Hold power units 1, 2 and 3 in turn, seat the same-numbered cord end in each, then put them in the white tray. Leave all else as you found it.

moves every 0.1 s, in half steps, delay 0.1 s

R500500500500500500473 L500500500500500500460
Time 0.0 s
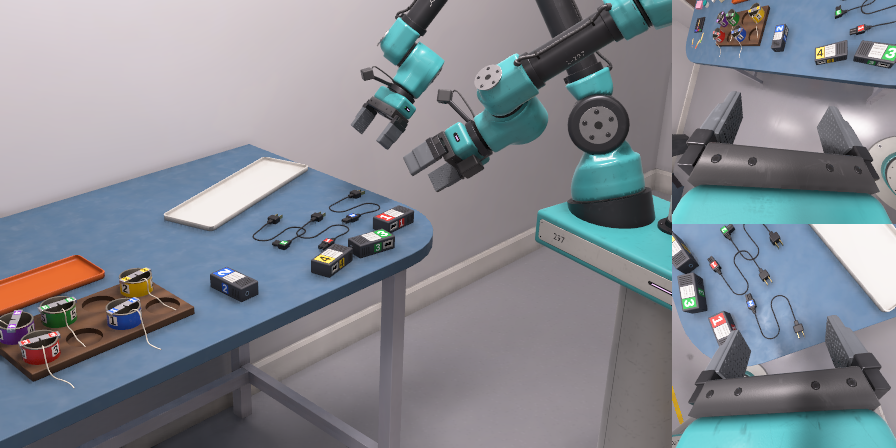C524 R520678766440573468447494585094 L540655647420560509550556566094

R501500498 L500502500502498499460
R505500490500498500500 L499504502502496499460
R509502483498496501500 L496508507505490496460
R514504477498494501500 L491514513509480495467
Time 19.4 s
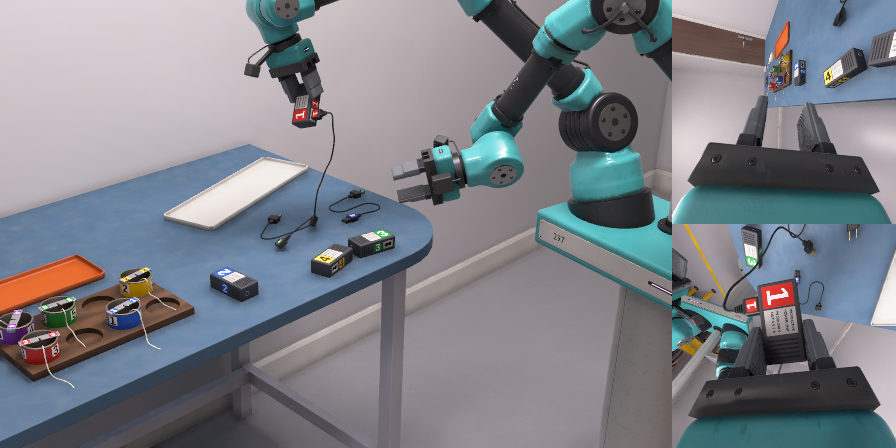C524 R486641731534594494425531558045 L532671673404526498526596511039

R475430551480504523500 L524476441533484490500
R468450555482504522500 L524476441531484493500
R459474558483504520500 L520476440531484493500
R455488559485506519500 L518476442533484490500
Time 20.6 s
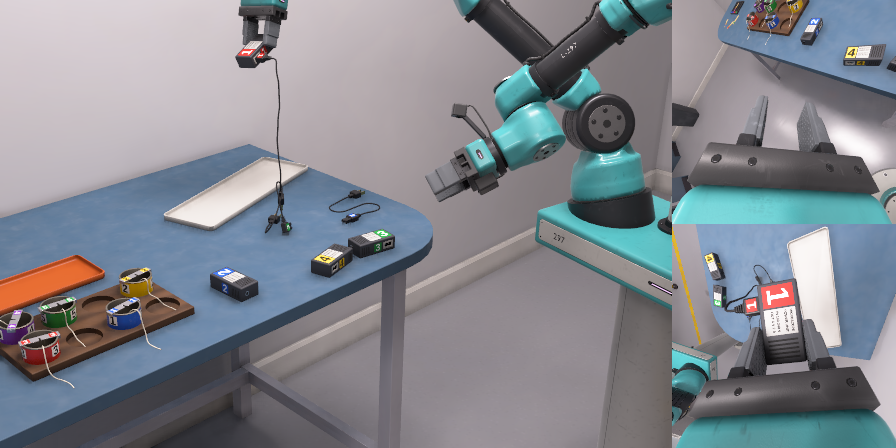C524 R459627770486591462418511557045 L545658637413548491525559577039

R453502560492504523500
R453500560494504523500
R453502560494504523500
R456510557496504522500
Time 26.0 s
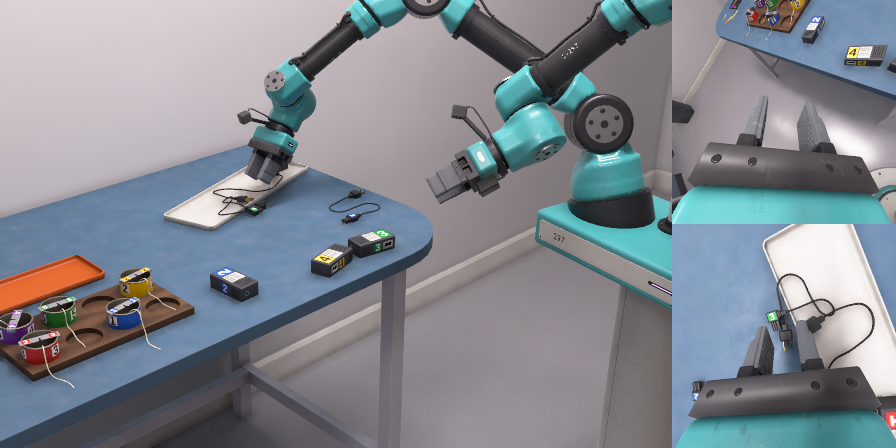C524 R457698753458579455427500568031 L545658636413549491524557579039

R492498494488534508500
R492500494490534507500
R492500494492534507500
R493500496493536506500
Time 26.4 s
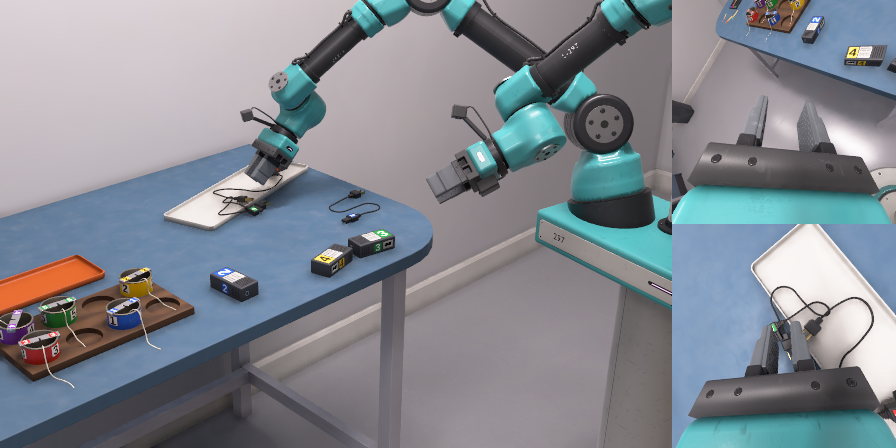C524 R455698751442571461447503585019 L545658636413549491524557579039

R493500496493536504500
R493500496494536502500
R495502497496536501500
R494502495496536501500
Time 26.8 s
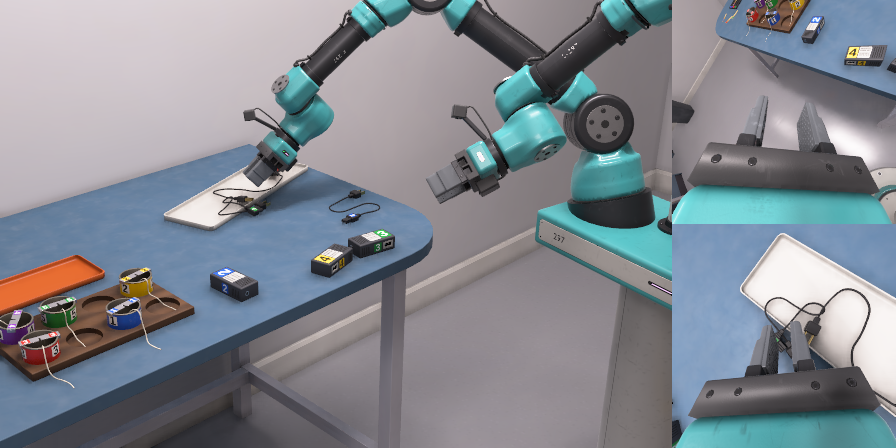C524 R454698750431568475472507596019 L545658636413549491524557579039

R494502495496536499500
R496502495497536497500
R495504497498536494500
R497504497498536492500
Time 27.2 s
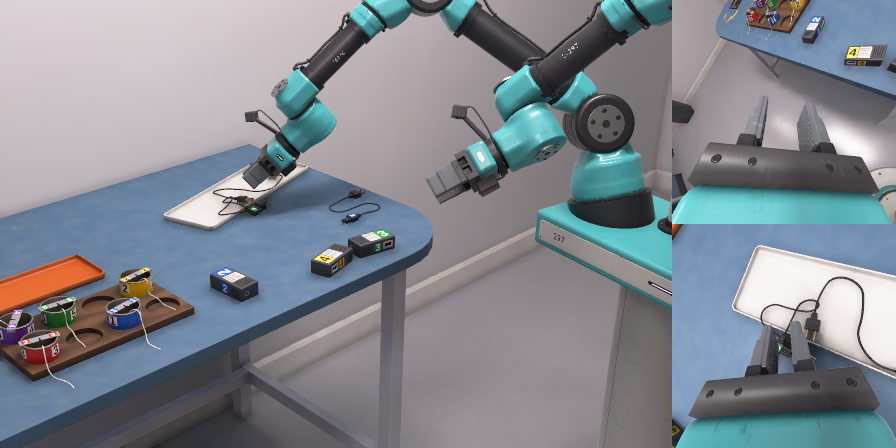C524 R453698749426567493499510600019 L545658636413549491524557579039

R497504497496536493500
R496504495496536493500
R496508495497534490500
R499508496497534488500
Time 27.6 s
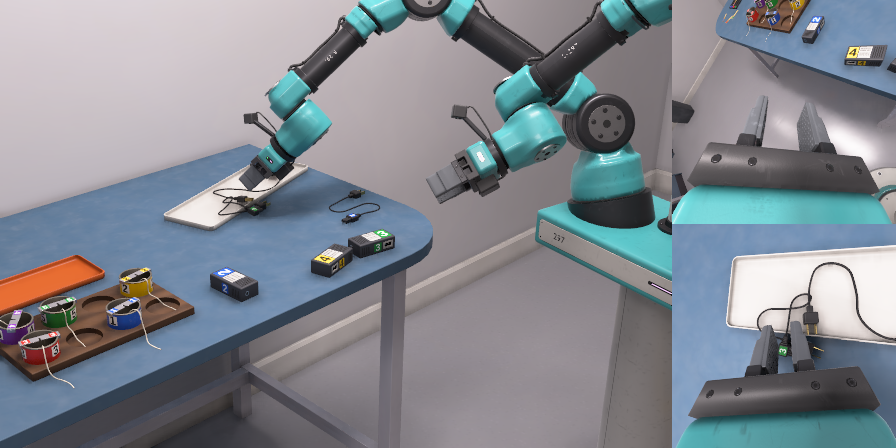C524 R452699748431571511528512595019 L545658636413549491524557579039

R499508496496534487500
R498510494496532487500
R501514496497524488500
R501512498498516492500
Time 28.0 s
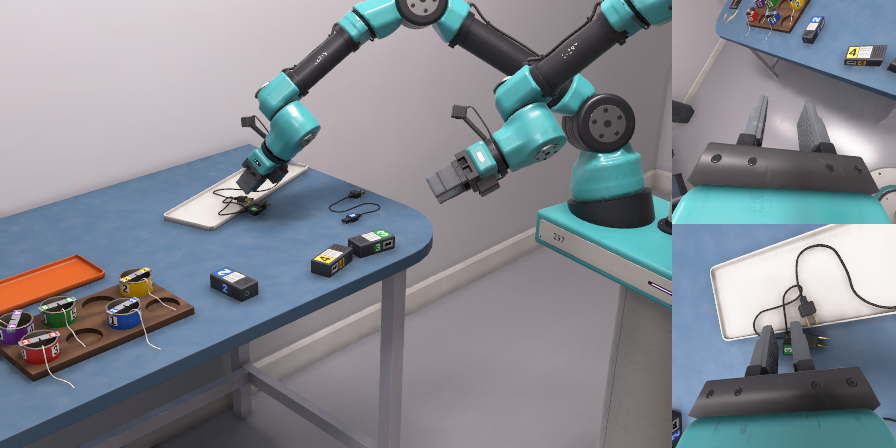C524 R452701748443578525552511585019 L545658636413549491524557579039

R499508498499508496500
hold
hold
R501500502
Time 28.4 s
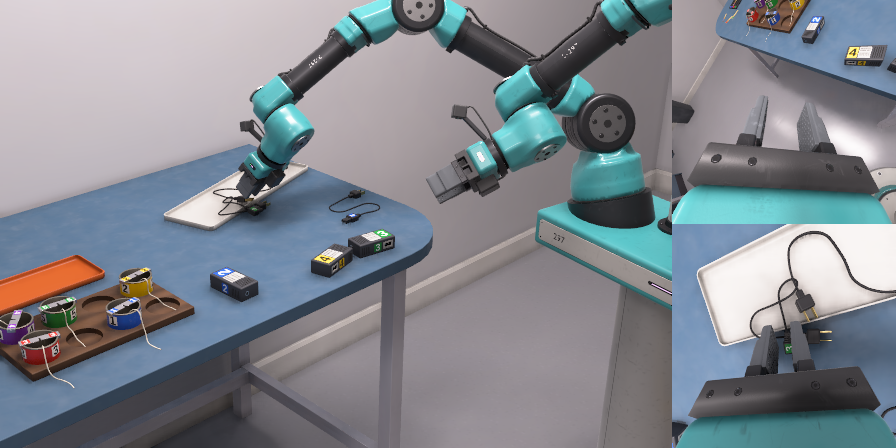C524 R452703747448580529559510580019 L545658636413549491524557579039

hold
hold
hold
R499500502
hold
